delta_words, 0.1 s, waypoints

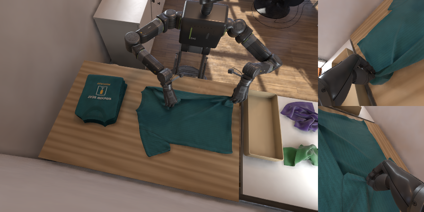R 75 1001 463, -2 100 4, 37 4 -93, 0, tips 15 42 124, 22 51 126, 5 48 126, -13 47 122, -28 49 109. L 467 958 473, 4 99 11, 28 -12 95, 0, tips 14 -43 124, 21 -55 127, 4 -54 126, -13 -47 121, -28 -49 109. Base. Camera 1070, -1 92 40, 100 1 0

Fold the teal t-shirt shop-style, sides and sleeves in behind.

R left 9 down 9 near 10 tipaway 1 cw 1t505536480i496478489m500488493r500501500l500501500 L left 7 down 16 near 32 tipaway 3 ccw 1 tipright 1 open 1t506464480i498523489m501511494r500500500 B500500500
